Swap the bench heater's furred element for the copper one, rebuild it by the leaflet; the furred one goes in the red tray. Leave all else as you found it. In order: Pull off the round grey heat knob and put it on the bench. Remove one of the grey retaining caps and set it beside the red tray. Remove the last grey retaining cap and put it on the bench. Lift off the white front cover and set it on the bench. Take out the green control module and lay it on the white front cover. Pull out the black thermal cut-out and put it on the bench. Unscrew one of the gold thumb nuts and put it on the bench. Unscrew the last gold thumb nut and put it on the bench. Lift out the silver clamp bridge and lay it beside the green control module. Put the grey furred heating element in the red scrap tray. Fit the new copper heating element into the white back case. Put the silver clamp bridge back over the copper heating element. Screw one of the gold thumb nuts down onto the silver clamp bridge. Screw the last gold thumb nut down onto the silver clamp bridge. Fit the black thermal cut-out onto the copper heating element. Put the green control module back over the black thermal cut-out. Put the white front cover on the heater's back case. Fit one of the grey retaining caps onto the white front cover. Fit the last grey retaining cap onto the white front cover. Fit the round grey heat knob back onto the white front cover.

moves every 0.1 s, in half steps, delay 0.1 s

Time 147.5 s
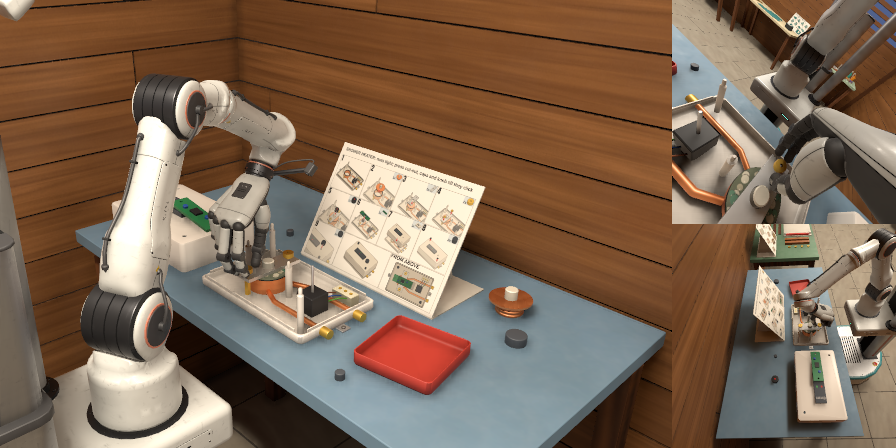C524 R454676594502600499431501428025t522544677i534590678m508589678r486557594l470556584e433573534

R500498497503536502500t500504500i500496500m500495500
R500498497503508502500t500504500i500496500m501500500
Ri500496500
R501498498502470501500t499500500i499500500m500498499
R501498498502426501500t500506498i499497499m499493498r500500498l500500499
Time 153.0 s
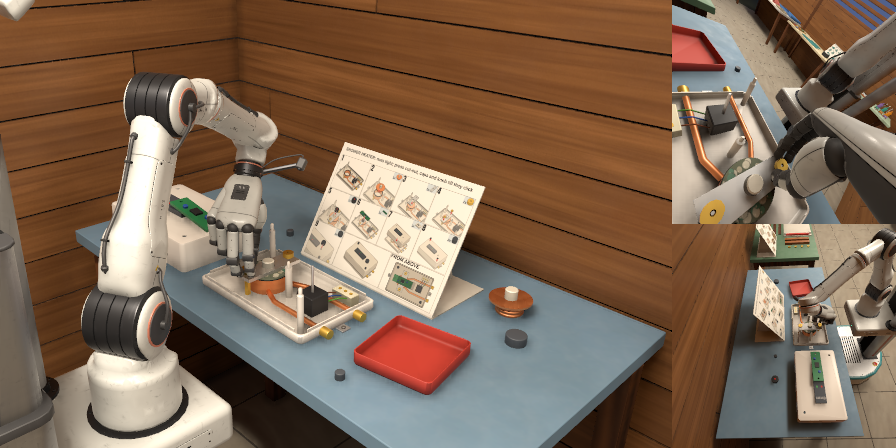C524 R454676594499600501499501400017t522548676i533584677m509589677r486557593l470556583e426571534

R496498495497392498500r500500496l501501496
R496498495500392497500t499516495r500500496l501501496
R498498493501390498500r500501496
R498498493498392499500r500501496l500501497
R499498492498394499500r500501496l500501497
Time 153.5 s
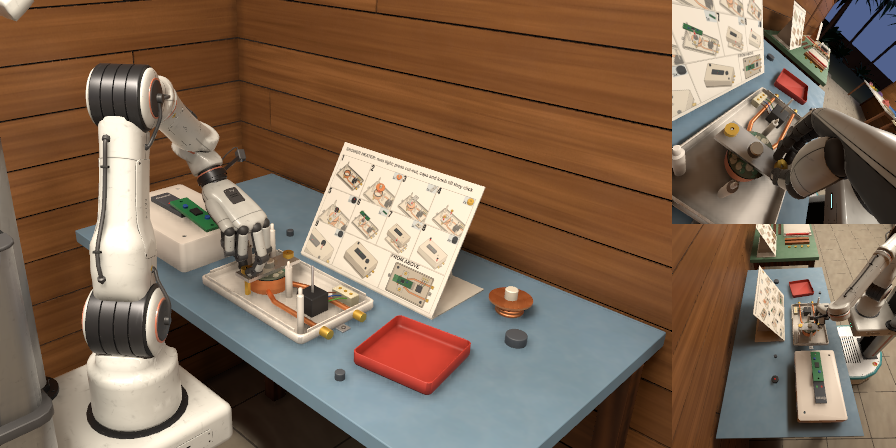C524 R454676594499600500586501448014t524549676i533582677m509587676r486557586l470557577e417564515

R499500492501392498500
R500500490503396500500t497516495r500501496l500501497
R500500490501400498500t497515495m500496499
R502500491501414498500t498507498i499498499m500498499r500500499l500500499
R503500492503430500500t500499500i500499500m500500499r500499502l500499502
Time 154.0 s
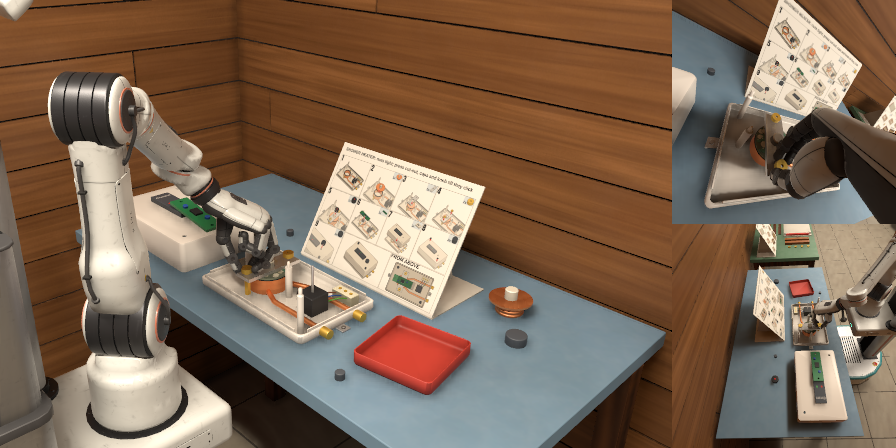C524 R453676594500600499591500541015t524549676i534583677m509587677r486558582l469559574e415563485

R503500492503438500500i500501500m500501500
R503500492502446501500t499498500i500501500m500502500
R502500494502488501500t499498500i500502500m500503501
R502498497503534500500t499497500i500502499m500504500
R501498498501556498500t498494500i499506500m500505501r500499503l501499503
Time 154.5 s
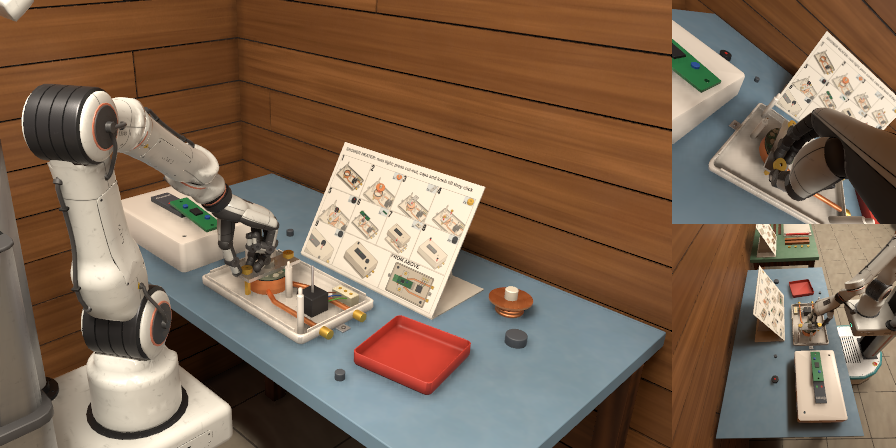C524 R453676593500600500580500560022t525545677i534587678m509590677r486557584l469558576e412564479

R502496501501564498500t497495500i499507500m500503501r500500506l501498504
R502496501500580500500r500500506l501498504
R502498501497592500500i500502500r500501505l501498504
R502498501497600500500r500500503l501499503
R502500501497606500500r500500503
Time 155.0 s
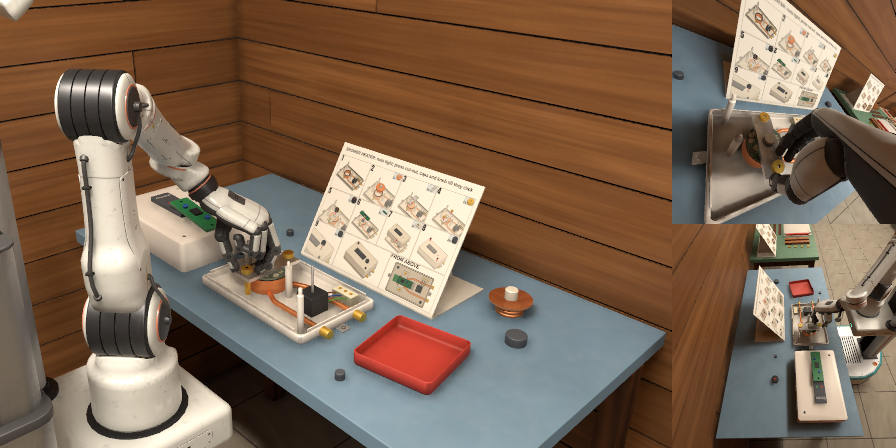C524 R454674593500600502599500485032t522540677i533594678m509593678r486557591l470555582e416563501

R502502501497608500500l500500502
R502502501496608502500
R500502500498608503500l500501502
R503502500499606502500r500500501
R503502500499608502500
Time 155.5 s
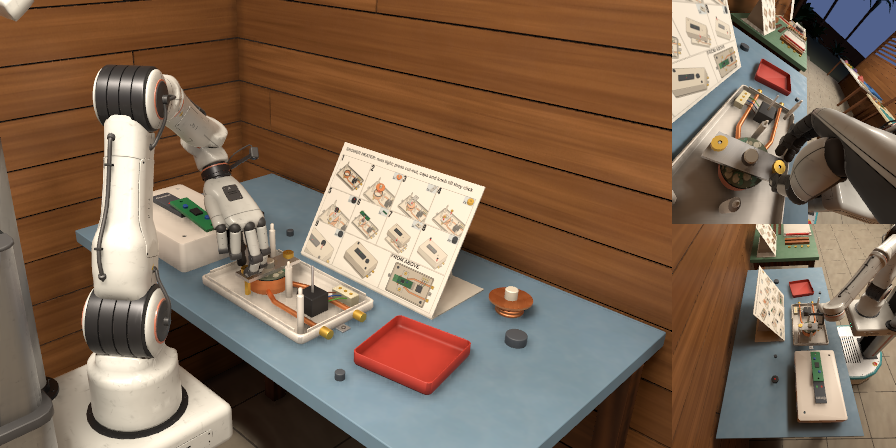C524 R454675594502600501538500408032t522540677i533594678m509593678r486557593l470555585e421569528

R503502500499610504500
R501504498500610503500
R501504498500610503500t499503500i500498500m500498500
R501502498502608504500t499505500i500496500m500495500
R502500497503600502500i500496500
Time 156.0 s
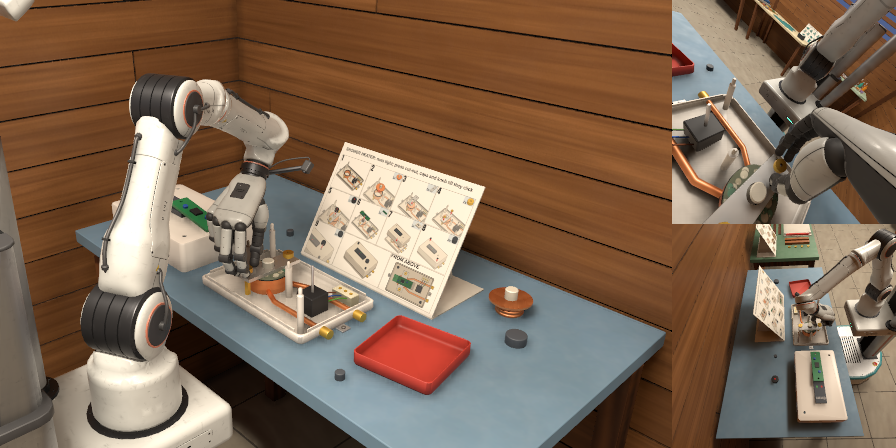C524 R454676594501600499440500420028t521542677i533592678m509591678r486557594l470556585e432573535

R502498497503564502500t500505500i500496500m500495500
Rt500504500i500496500m500495500
R498498499503502502500t500504500i500496500m499500500
R498500499502492501500t500501500i500495500
R501500498502454501500t500504499i500499500m500497499
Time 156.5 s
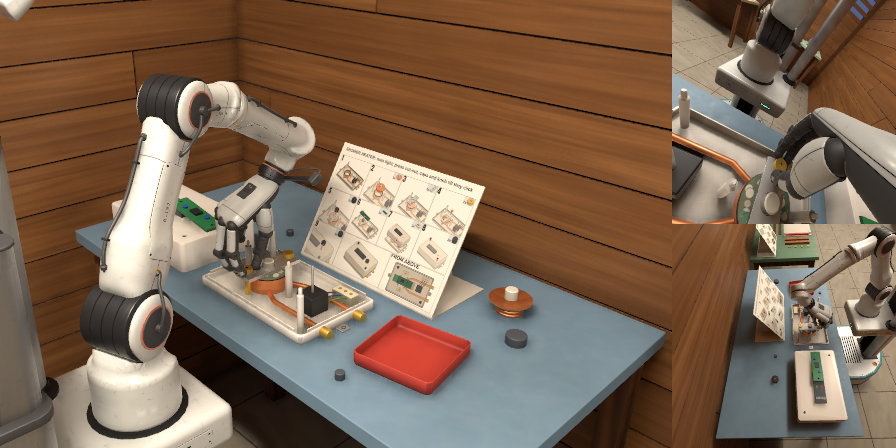C524 R454676593500600500421500439020t521547677i534587678m509588678r486557594l470556585e434573533

R501500498502412501500t501510497i499496499m500493498r500501497l500500497
R498498499500394500500t501516495i499494498m500490497r500500496l501500496
R498498499500390497500t501517494i499493497r500500496l501501496
R500500497500390497500t500517495m500491497r499500496l501501496
R500498497500392497500i499494498r499500496l501501496
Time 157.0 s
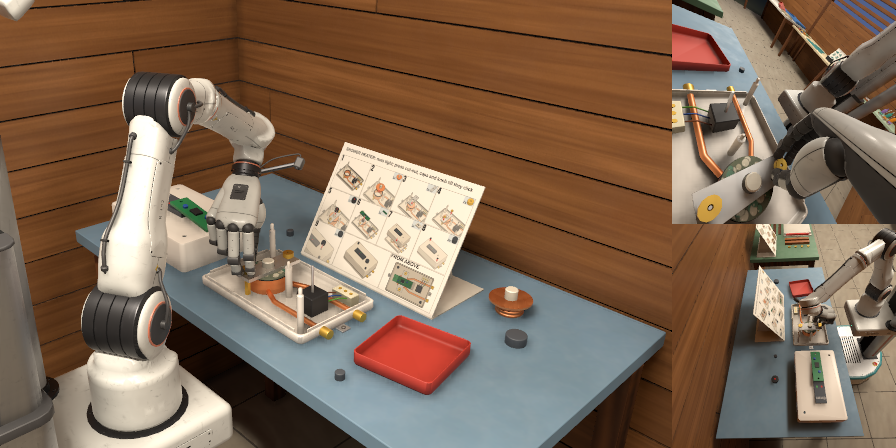C524 R454676594499600501503501400015t523549676i533584677m509586678r486557589l470556580e425571533

R500498497500392497500r500500496
R501498496500394497500i499495499r500501496l500501497
R501498496500394497500r500501496l500501497
R501500496500394497500
R501500496501394498500t499518494r500501496l500501497
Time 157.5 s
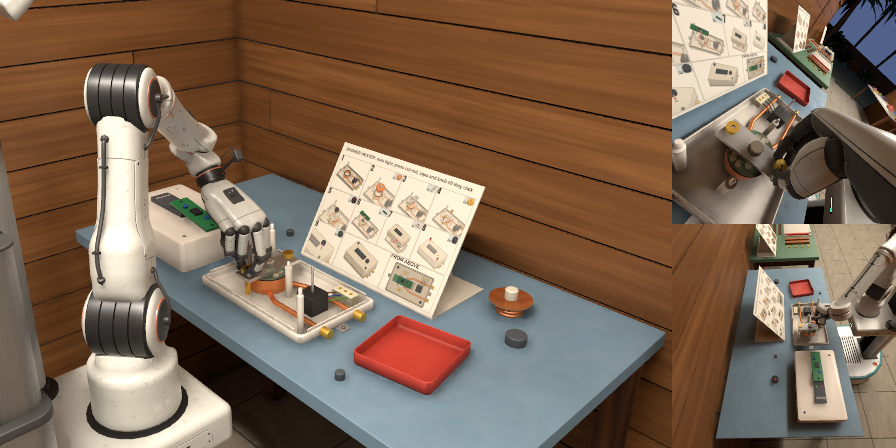C524 R453676594499600500588500453015t523548677i533583677m509584678r486558583l470558575e417564513

R502500494501394498500
R502500494501398498500
R502500494503402500500t499515496i499497499m500494498r499501499l500501499
R502500494504418501500t499506498i500499499m500498499r500501500
R502500494504432501500t500499500i500501500m500501500r500500501l500500501
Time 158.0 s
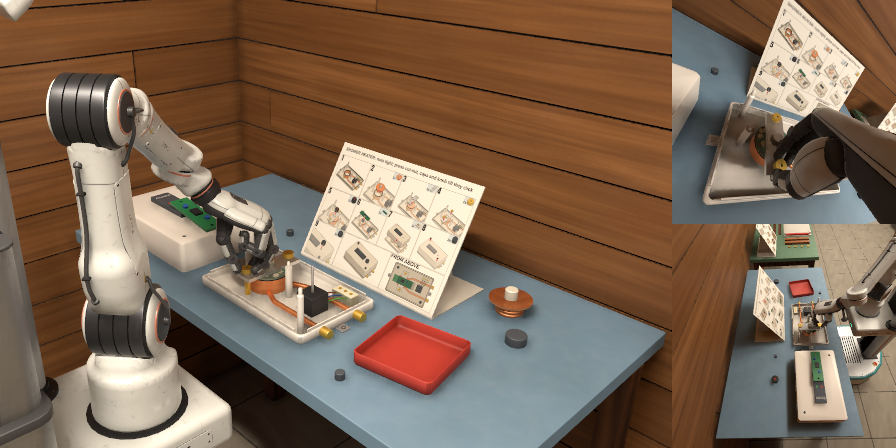C524 R453676593500600499590500543015t524548677i533584677m509585678r486559580l469560572e414563484

R502502497502440501500t499498500m500501500
R502500497502450501500t499498500i500501500m500502500
R501498498504472501500t499498500i500502500m500503500
Rt500496500i500504500m500505500l501499500
Rt499494500i500507500m500507500r500498504l500499502
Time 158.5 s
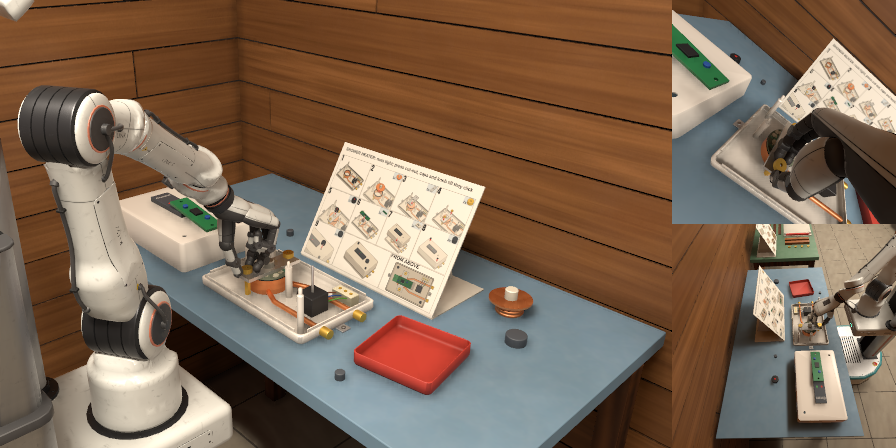C524 R453676593501600500568500573022t523544677i534587678m509589678r486559581l469559574e411565476

Rm500505500r500498509l501496505
Rt499498500l501498508
R501500498500506500500
R501500498499528502500r500500503l501500505
R501498498499548502500r500500503
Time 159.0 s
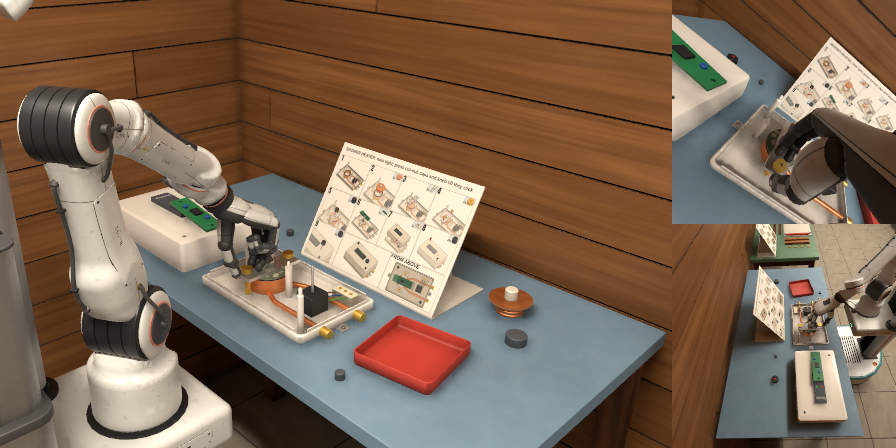C524 R453676593500600500575500566032t522540677i534593678m509593678r486557591l470556582e411565477

R502496501498556499500l500500502
R502496501500568497500r499501502l500500501
R502498501498582499500l500500501
R502498501497594500500
R502498501497604500500
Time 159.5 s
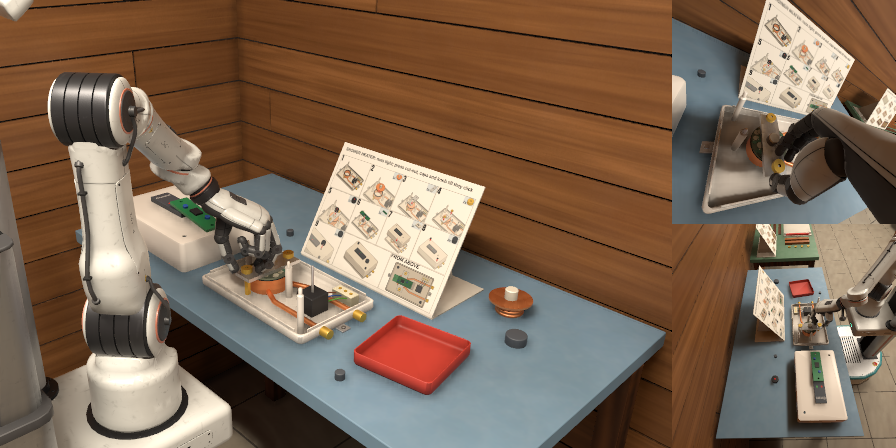C524 R454675593500600501600500501032t522540677i534593678m509594678r486557594l470556585e416562495

R502500501497606500500
R502500501497610500500
R502502501496608502500
R500502500498610503500
R501502498498610503500
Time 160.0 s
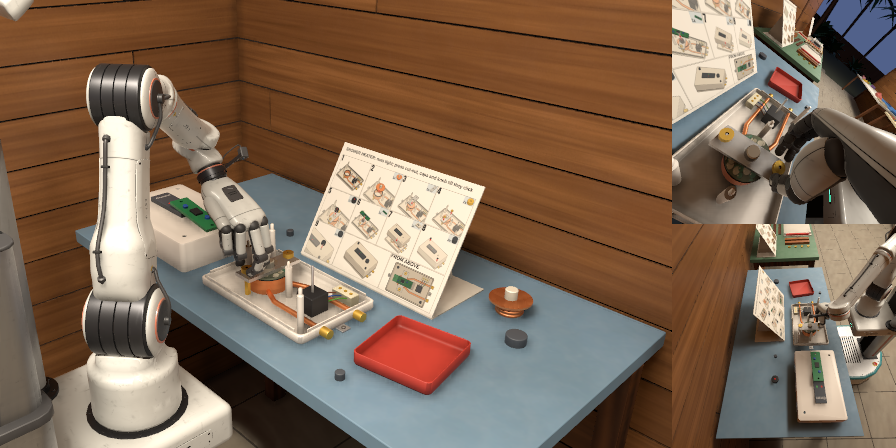C524 R454675594501600501553501415032t522540677i534593678m509594678r486557594l470556585e420567525

R503502500499608502500
R503504500499608502500
R501504498500608503500
R501502498502608504500t500504500i500498500m500496500
R501500498502608504500t500505500i500497500m500495500
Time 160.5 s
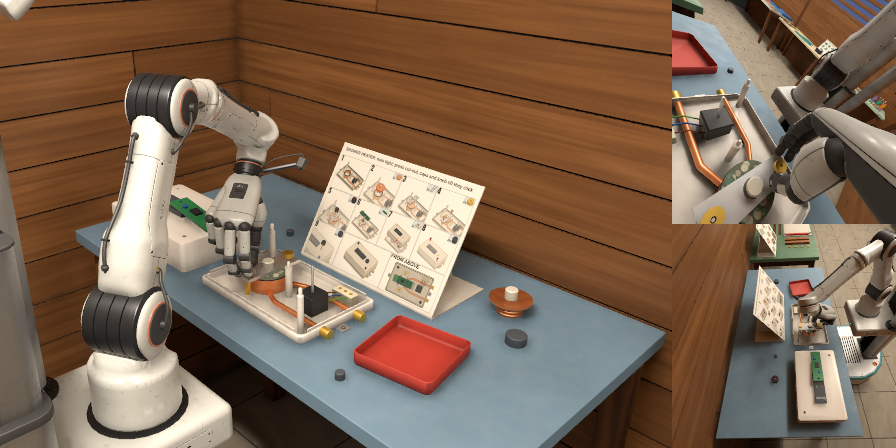C524 R454676594502600500453500412031t522541677i534593678m509593678r486557594l470556585e431573536

R501500498503594502500t500505500i500497500m500495500
R500500497503554502500t499505500i500496500m500495500
R500496497503518502500t499504500m501500500
Rt500504500i500496501m500501500
R501498498502486501500t500505500i500496501
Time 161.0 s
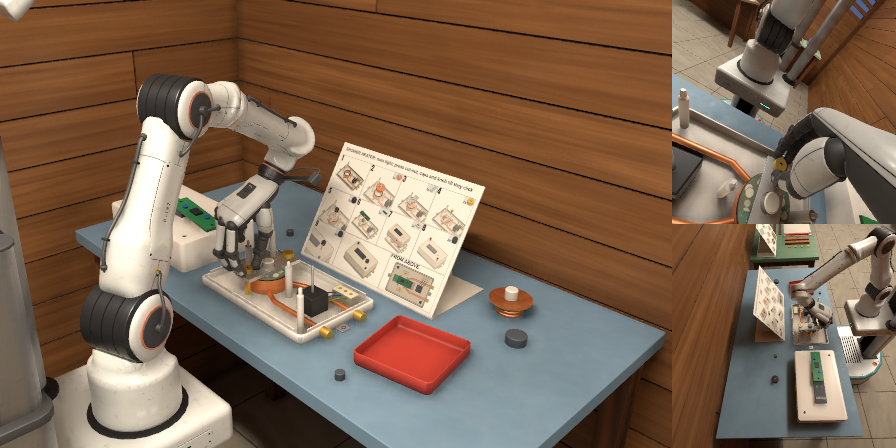C524 R454676594501600500419500441020t521548677i534588678m509589678r486557594l470556585e435572532

R500500497502444501500t500500499i500498500
R500498497500406500500t500505498m500496498r500500499l501500499
R498498499498394499500t501511496i499496498m500492497r500500496l501500496
R496498499498392499500t501518494i498493497m500491496
R497498498498392499500m500492498r500500496l501501496
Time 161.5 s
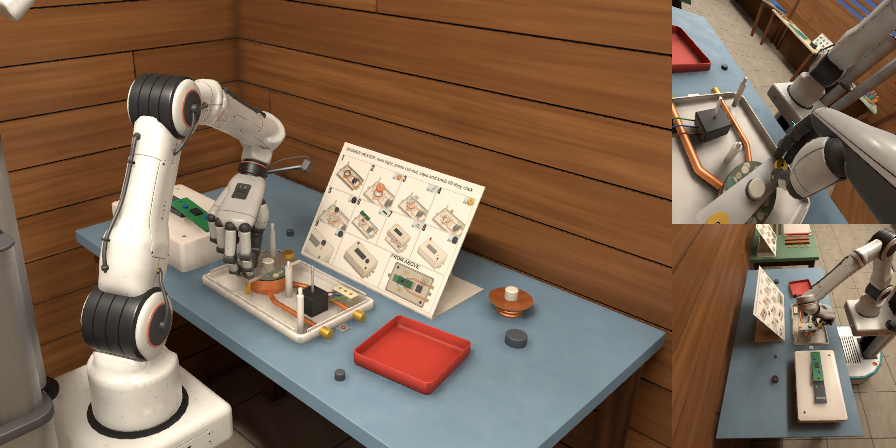C524 R454676594500600501486501401016t523549676i534585677m509588677r486557591l470556582e427572535

R498498496498390499500t499517495r500500496l501501496
R496496495500392497500i499496499r500501496
R498496493500394497500r500501496l500501497
R498498493500394497500r500501496l500501497
R498498493500392497500
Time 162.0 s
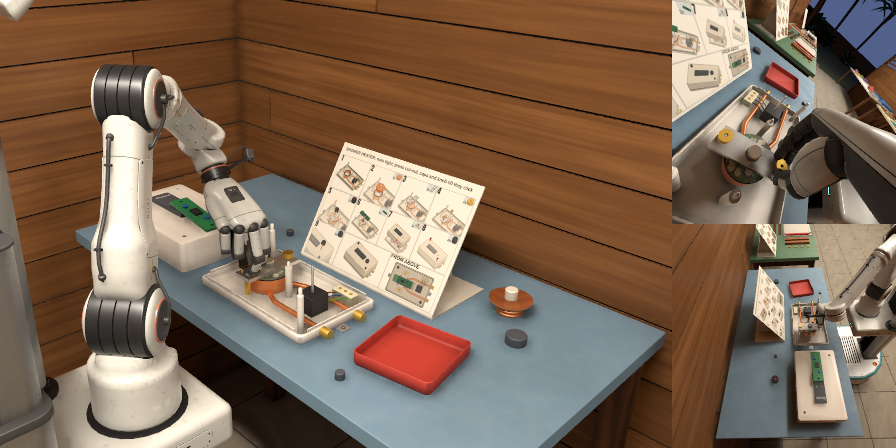C524 R454676594500600500579501438015t523548677i533583677m509586678r486558585l470558577e418565518

R499498492501392498500i500497499r500501496l500501497
R500498493500394500500
R502498491500396500500
R502498491503402500500t497517495r499502498l500501498
R503498492504418498500
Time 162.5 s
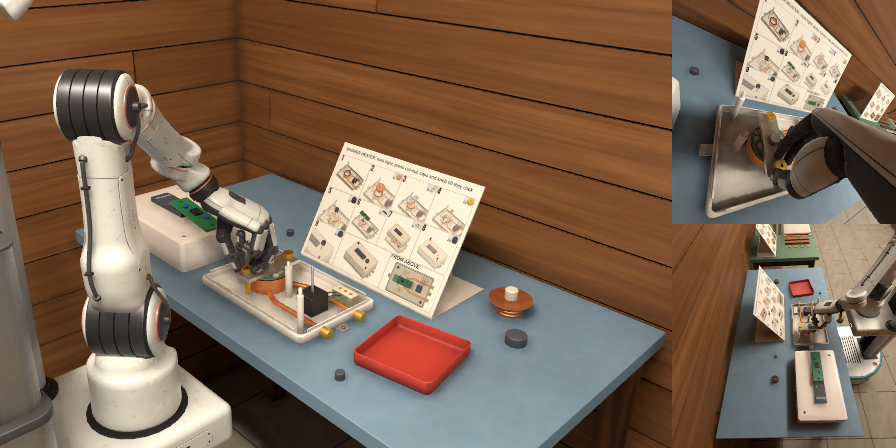C524 R453675594499600499595501532015t524549677i534584677m509586678r486559581l469559573e415563488

R503498492503434500500
R504498495502440501500
R504498495503448500500
R505498496504458501500t496517494r500501499
R505498496504468501500
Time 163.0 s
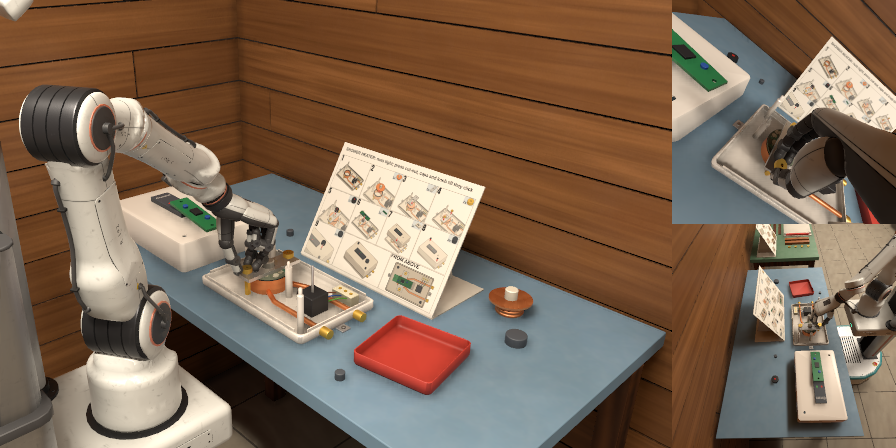C524 R453675593500600499565501576015t523549677i534584677m509587678r485560580l469560572e410565476

R505498496503472500500
R507498498502472501500
R506498499502472501500
R506498499502474501500
R507498500502474501500
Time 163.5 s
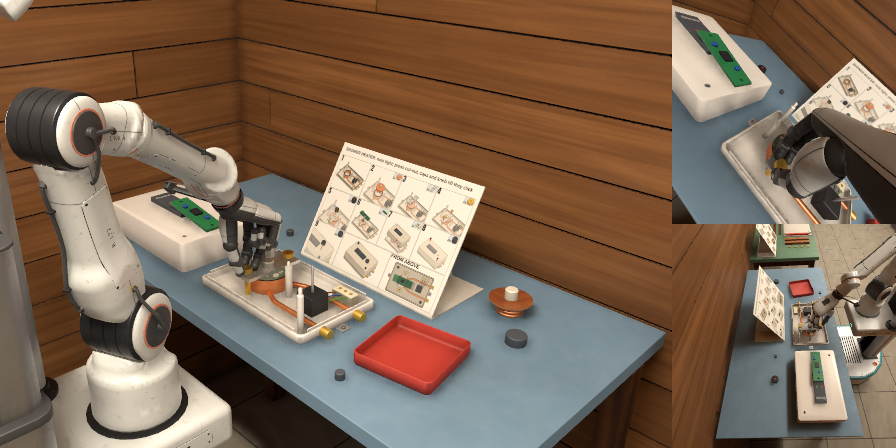C524 R453675593500600500542500591015t523550676i534585677m509588678r486561579l469560572e407565476

R507496500503480500500
hold
hold
Rt496516495m499492497
Rt496515495i499497499m499493497
R506498502t498507498i500499500m500497499
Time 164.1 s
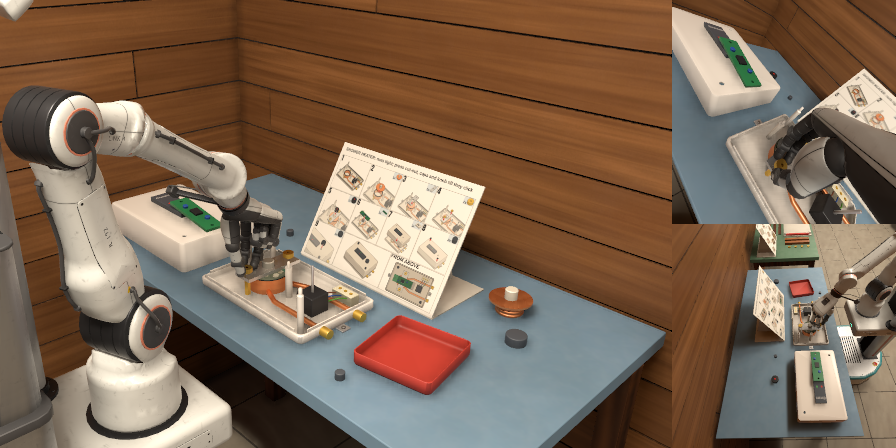C524 R453675593500600500534500594015t522549676i534584677m509587678r486561579l469560572e406565476

R506500502t501500500i500501500m501500500
R507500500500510500500t500499500m501501500
R506500499500520500500t500499500i500502500m500502500
R503500500500526500500t499499500i500502500m500503500
R500500500500528500500t499497499i500504500m500505500
R500500500498528499500t498493499i500506500r500500504l501498505
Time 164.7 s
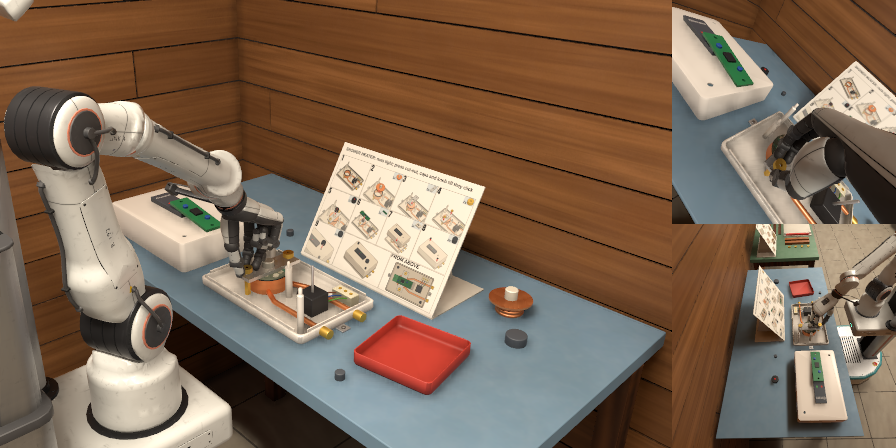C524 R453675593500600500548500588021t523546677i534587678m509590678r486561579l469560572e408565475

R500500500498528499500r500498505l500498504
R502500501500528500500t499496500r500497510l501497508
R501500498500530500500r500499506l500499505
R501498498498540499500t499500501m499500500r500500505l500500505
R500498500498552499500r500500503l501500502
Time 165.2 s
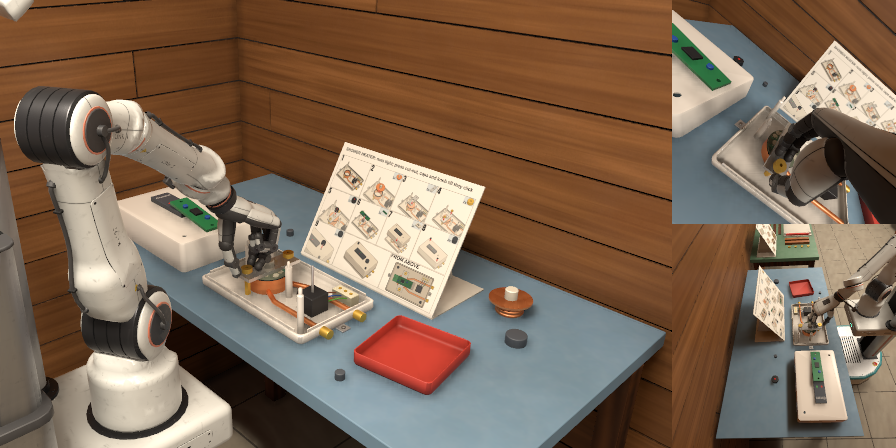C524 R453676593500600500571500570032t522539676i534593678m510593678r486558589l469556580e411565477

R500498500498556499500r500500503l501500502
R500498500498564499500r500500503l501500502
R500498500498582499500r500499502l500500502
R502500501497594500500r500499502
R502500501497604500500l501499501
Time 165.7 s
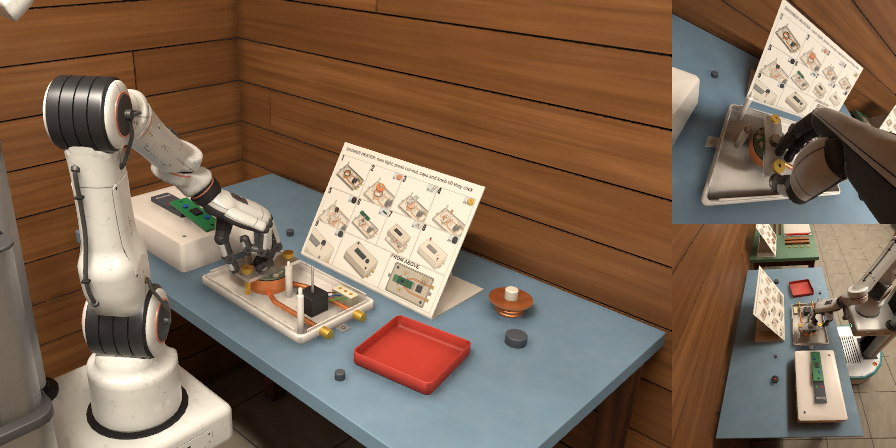C524 R454674593501600502599499512032t521540677i534593678m509593678r486558593l469557584e416562495

R500502500496606502500l501499501
R498502499496606502500
R500504500498608503500
R500504500498608503500
R501502498498608503500
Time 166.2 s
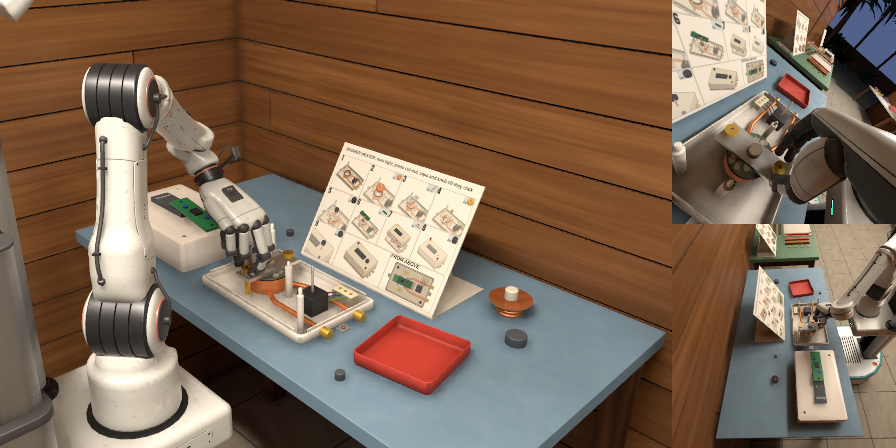C524 R454675594502600502563500422032t521540677i534593678m509593678r486557594l470556585e419567525

R501502498499610504500
R500502497499610504500
R500504497499606504500
R500504500502606504500t500504500i500498501m500496500
R500502500503608502500t500506500i500497501m500495500
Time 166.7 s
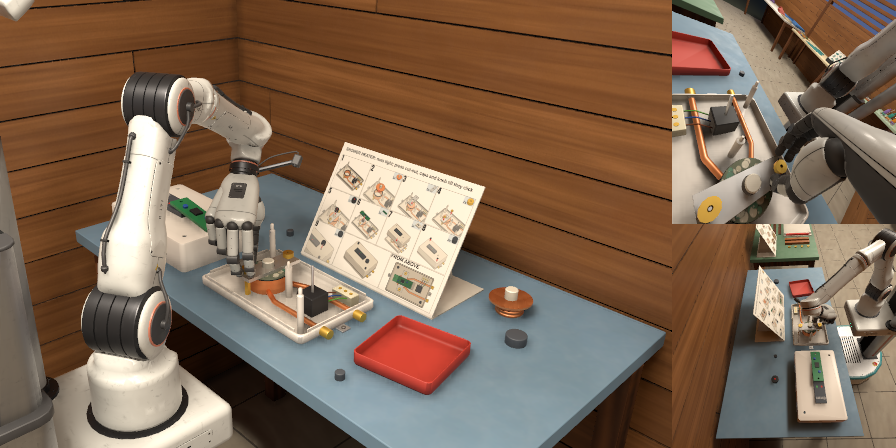C524 R454676594502600499465500406032t521540677i534593678m509593678r486557594l470556585e431573536

R500500497503600502500t500506500i500496500m500495500
R500498497504558505500t500506500i500493500m500499500
R498496499504520505500t500505500i500494500
Rt500505500i500494500
R498498499504488501500t500501499i499498499m500499499
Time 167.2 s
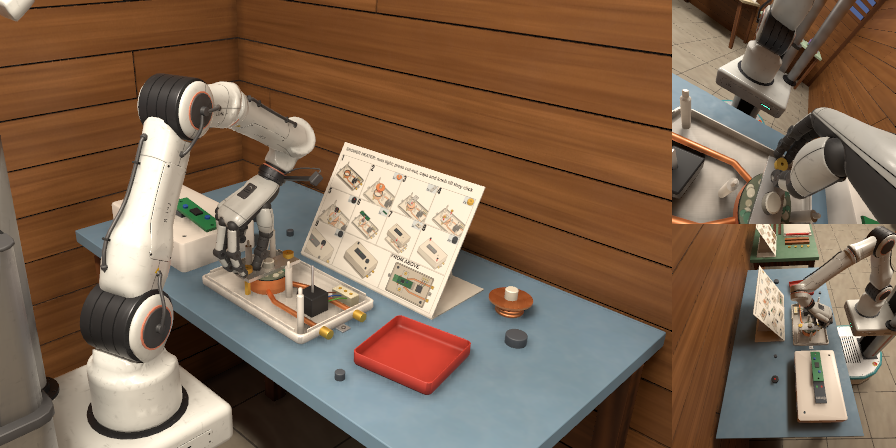C524 R454676594500600499419500441019t521548677i534586679m509589678r486557594l470556585e435573533

R498498499503448500500t500508497i499495498m500496498r500500498l500500499
R498498499500410500500t501514495i498492497m500493497r500500496l501500496
R498498499500392500500t501518494i498491497m500491497r500500496
R498498499498392499500t501517495r500500496l501501496
R497498498498392499500r500500496l501501496
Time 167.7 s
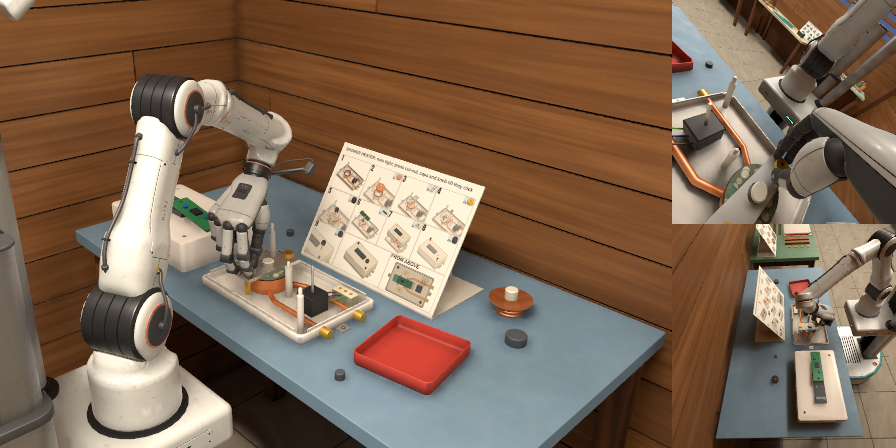C524 R454676594500600501475501403015t521550676i534584678m509588677r486557590l470556581e427572535

R498498496498392499500r500500496
R498496496498390499500r500501496l500501497
R498496496500392497500i499493498r500501496l500501497
R499498494500390497500
R499498494500392497500i499494498m500494498r500501496l500501497
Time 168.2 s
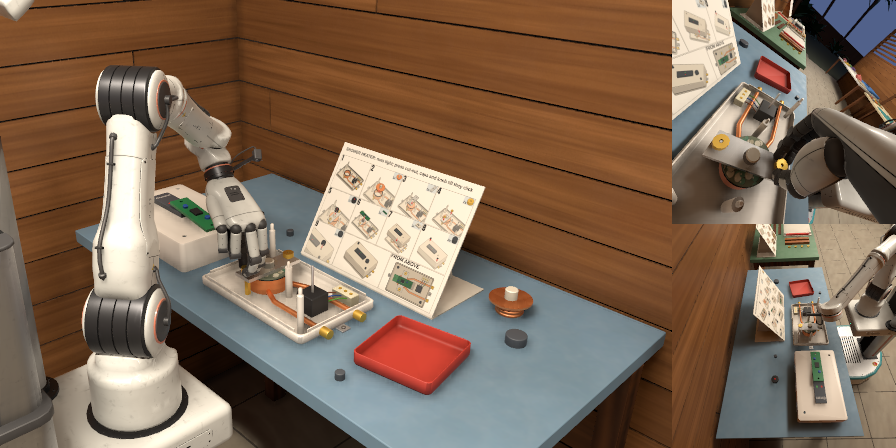C524 R453676594499600501571501429015t521549677i534583678m509587677r486558584l470558576e418565518

R499496494501392498500
R500496493501392498500
R502498494501398498500t501518494r499502498l500501499
R502498494503406500500
R502496494503440500500
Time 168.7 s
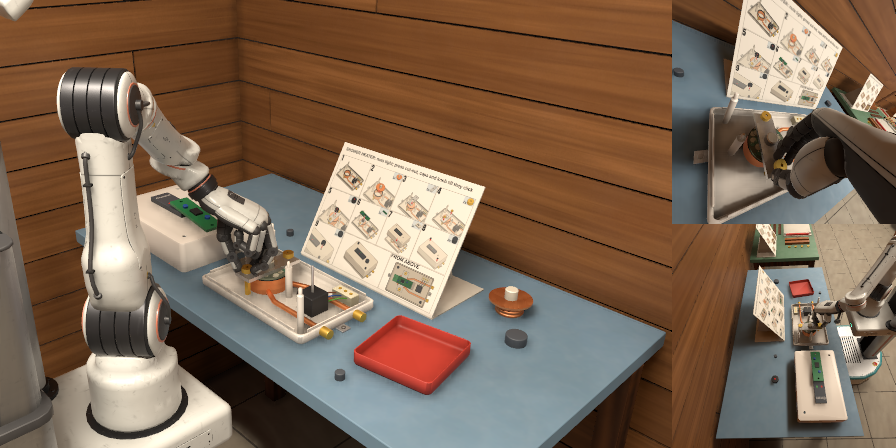C524 R453675594500600499597500522015t522549677i534583678m509587678r486559580l469559573e415563488

hold
R504498498501496498500
hold
hold
hold
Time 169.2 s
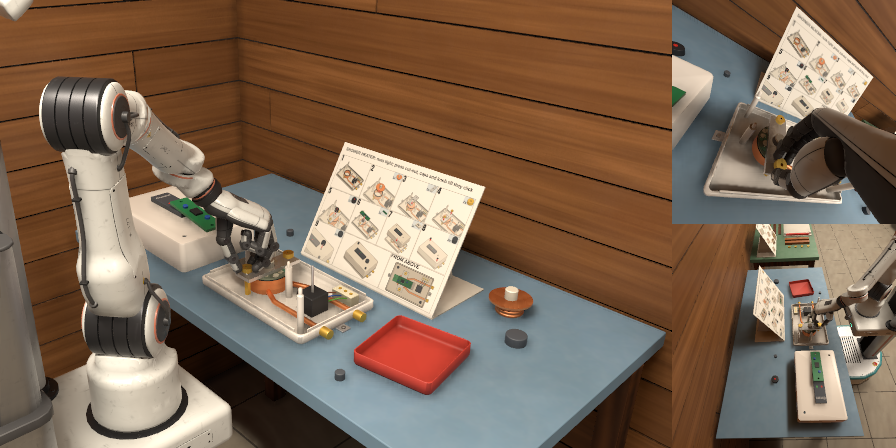C524 R453675593500600500592500540014t522549676i534583678m509587678r486560580l469559573e415563484

R501498498
R501494498
R503490500t500514496i499494498r500502499
R504490498t500515495i499493498m500493497
R502490497t500516495
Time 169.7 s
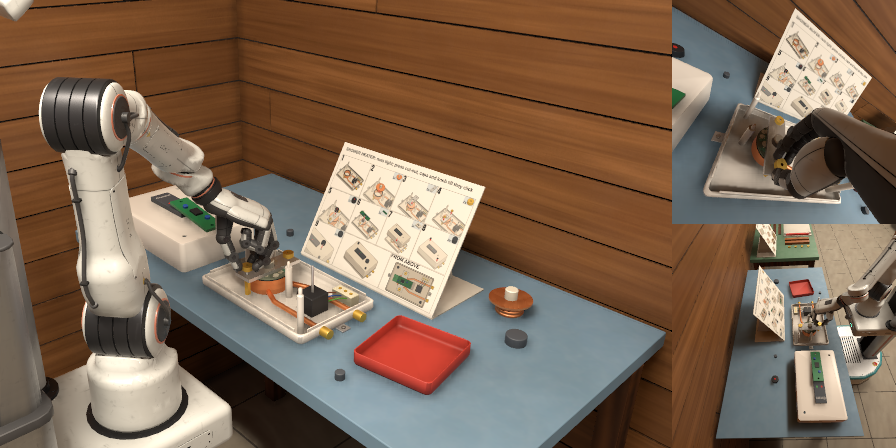C524 R453674593500600500592500540015t521550676i534583678m509587678r486561579l469559573e414563483

R501488498
R501486498t501514496i498494498
R501470498t501511497i498496499m500494498
R502448504
R510426523i499495498m500494497
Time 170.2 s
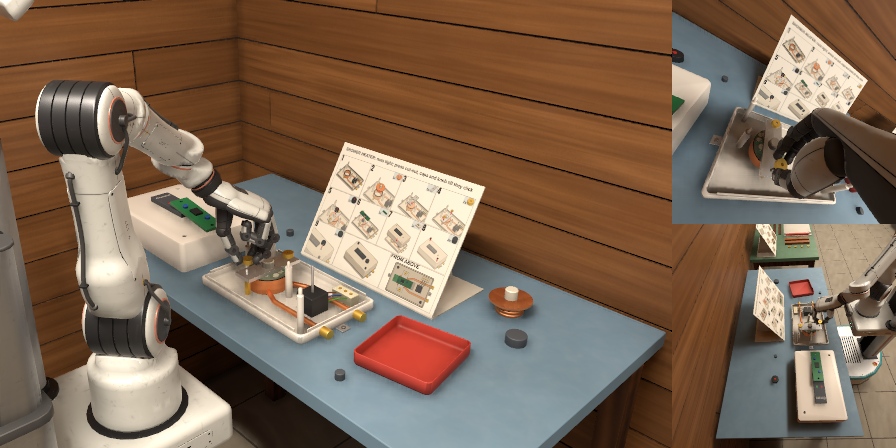C524 R453666594501600500592499540015t521550676i534584678m509588678r486561579l469559573e414564480

R519420547500496500500
R529438577499488502500t502514496i499494498m500493497
R538456602499480502500t501512497i499495499m500494498
R544468611500480500500
R545470612503482500500t501513496i499494498m500493497
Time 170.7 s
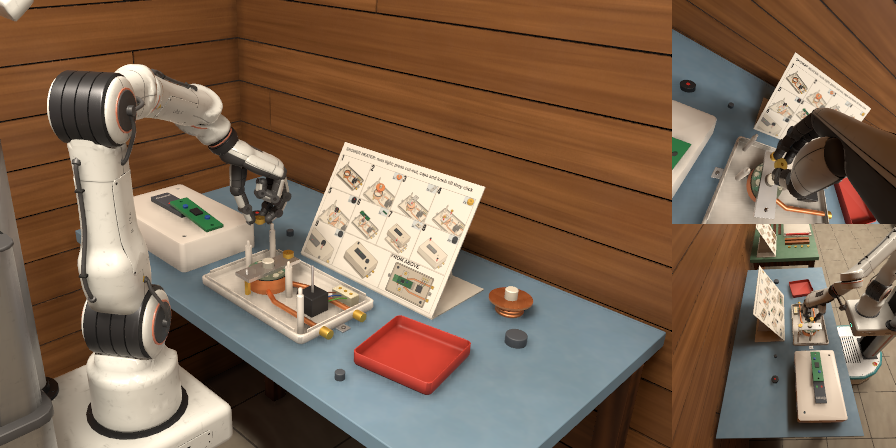C524 R461651616500600499586501550015t521550676i534584678m509588678r486561579l469559573e416562497

R544470611504482498500t502515495i498493497m499492496
R544470611504482498500i498492497m499491496
R542472610506482499500t502516495
R544470611506482499500m500492497
R543470608506482499500
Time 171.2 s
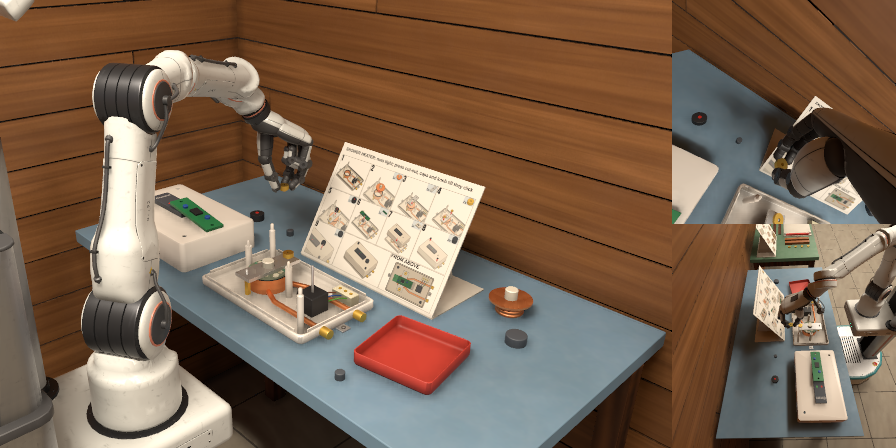C524 R473643647500600498576501565014t521550676i534584678m508588677r486561579l469559573e424567523

R542470610506482499500
R541476604506484499500
R539486597506484499500
R531524579506486499500
R522574557504492498500
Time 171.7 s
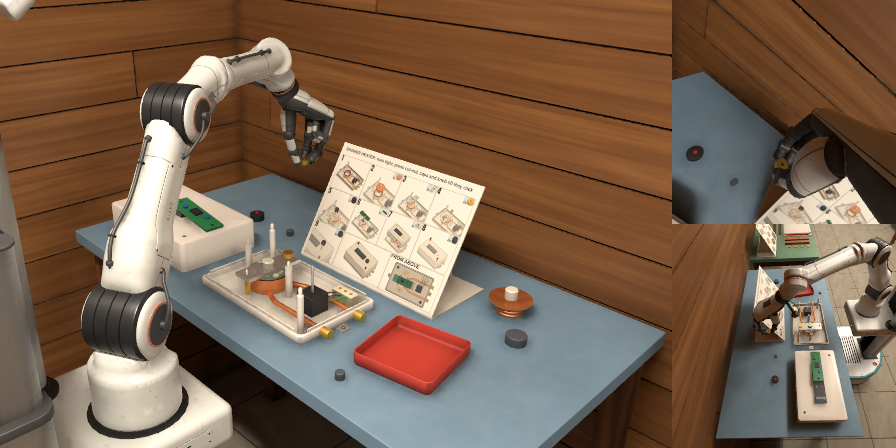C524 R483641674499600499565502576014t521550676i534584678m508588677r486561579l469559573e433581548

R516608542504494498500
R513616535506494499500
R512612527506496499500
R510608523504496501500
R507596520
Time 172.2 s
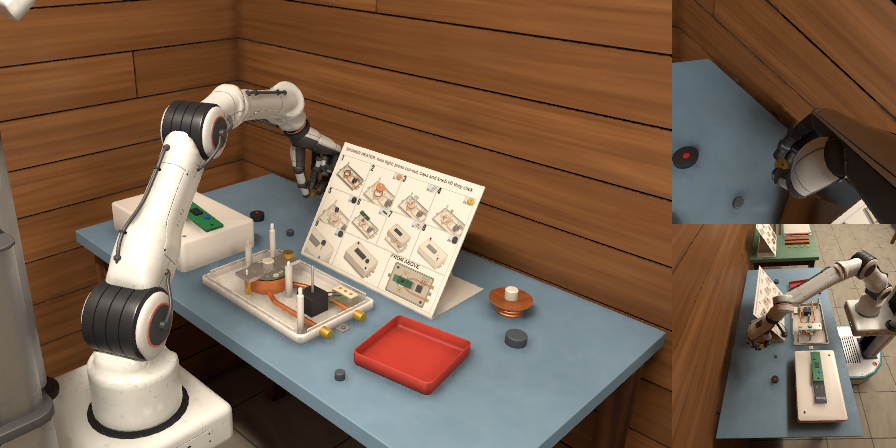C524 R487671684500600499561501579014t521550676i534584678m508588677r486561579l469559573e438591558

R507582518503498500500
R502560511
R501544506
R500524500
Rt501515495i499493498
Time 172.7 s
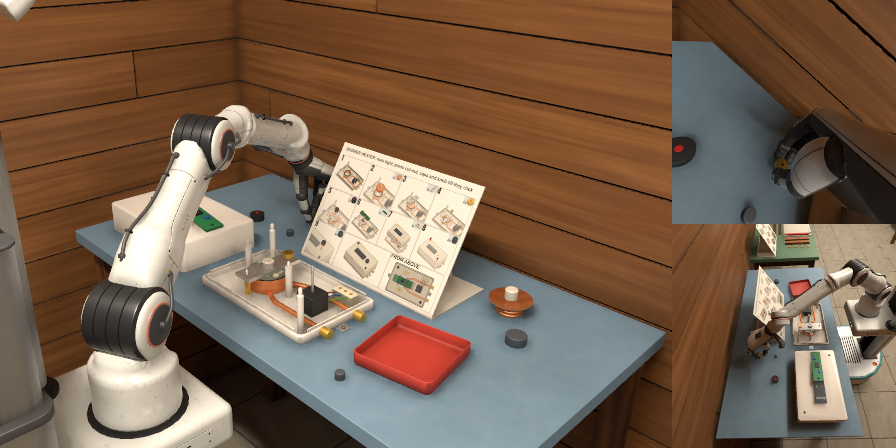C524 R488687688500600500560500580014t521550676i534584678m508588677r486561579l469559573e440598563

Rt500510497i499495499m500495499l500500499
hold
Rm500494498
Rl501500500
hold
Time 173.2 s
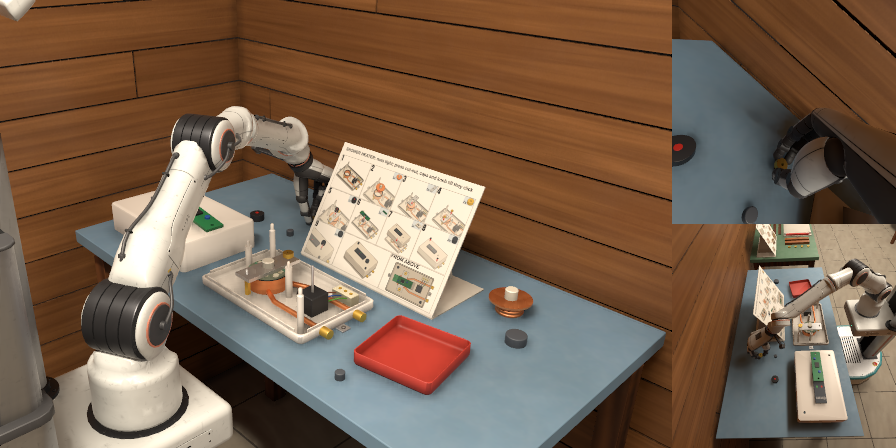C524 R488687688500600500560500580015t521550676i534584678m508588678r486562579l468559572e440597563

R500496497
hold
hold
R492500497500498500500
R487502498
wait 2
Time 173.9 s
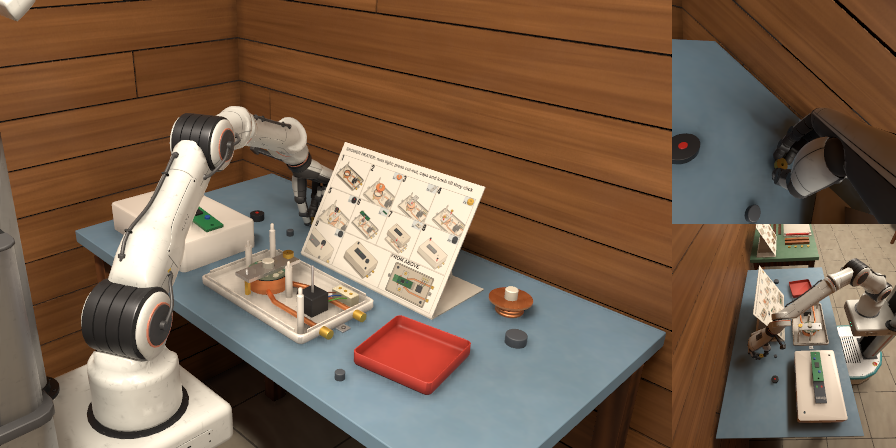C524 R486687688500600500559500581015t521550676i534584678m508588678r486562579l469560572e439597563

hold
hold
R500498497
R500500497
R501504498
R502506497
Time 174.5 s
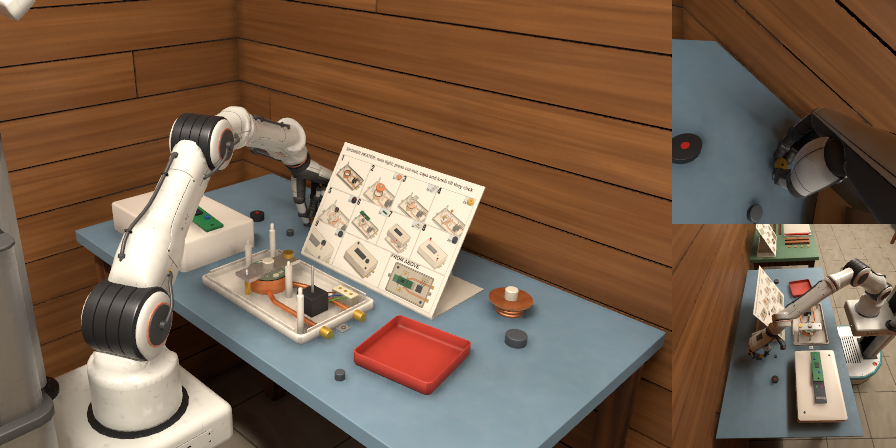C524 R486688688500600500559500581015t521550676i534584678m508588678r486562579l469560572e439597563

R501506496
R500506497
R498506499
R500498497
Rt502512496i499494498m500493497
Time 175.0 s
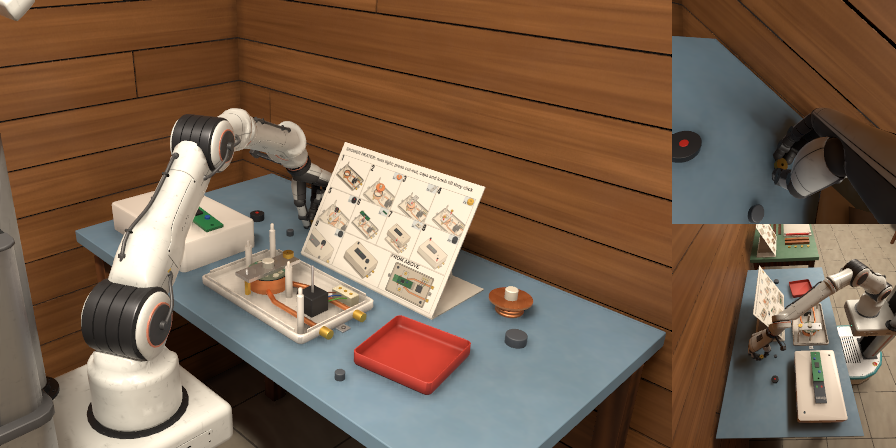C524 R487689688500600500559500581015t521550676i534584678m508588678r486562579l469560572e439598563

hold
hold
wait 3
Rt500506499i499497499m500497499
Rt500499500i500501500m500501500
hold
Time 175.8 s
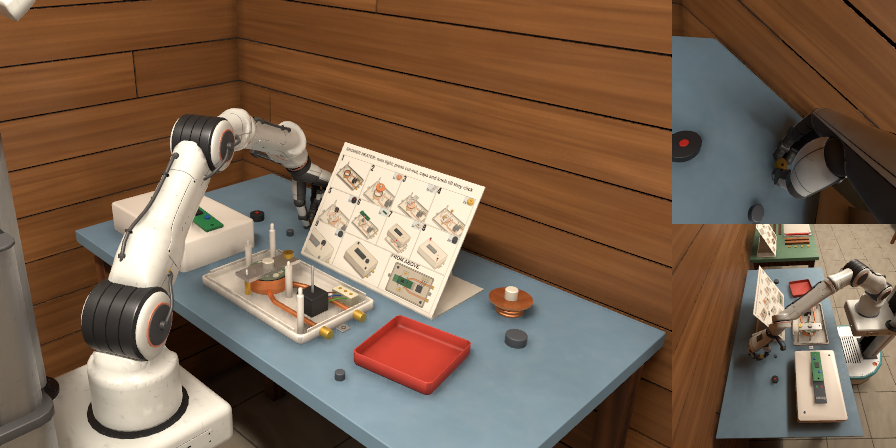C524 R487689688500600500559500581015t521549676i534584678m508588678r486562579l469560572e439598563

Rt500499500i500502500m500502500
Rt500498500i500503500m500502500
Rt500497500i500504500m500503500
Rt501491500i500509500m500507500r500499502l500499502
R500496497t501490500i500510500m501505500r500497509l501497507
